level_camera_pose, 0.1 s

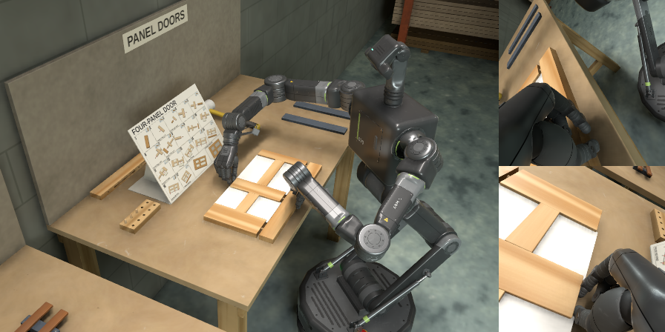R -48 1084 1476, 20 97 -12, -49 0 -87, 0, tips 10 38 123, 15 64 126, 6 43 75, -10 40 66, -21 39 60. L 188 1083 1347, -18 98 10, -48 1 -88, 2, tips 20 -34 124, 18 -59 125, 6 -43 75, -10 -40 66, -21 -39 60. Base. Camera 1100, 1 57 82, 100 -1 0
R488771619520597488451500413000t500500500i500500500m500500500r500500500l500500500 L547771587482598510452501412002t500500500i500500500m500500500r500500500l500500500 B500500500

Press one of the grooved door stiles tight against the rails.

R488771619519597488451499413006t510491502i501494499 L546771587481598511453501412004t491500499i497498500
